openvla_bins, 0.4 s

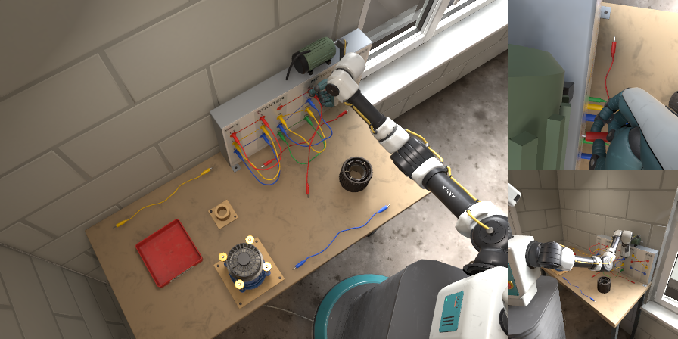R 187 -248 1400, -78 19 59, 62 19 76, 0, tips 10 39 104, 19 56 108, 7 46 63, -10 43 56, -22 42 51. Base. Camera 1418, -5 -39 -92

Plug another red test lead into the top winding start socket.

130 132 129 128 128 128 0 128 128 128 128 128 128 128 128 128 128 128 128 128 128 128 128 128 128
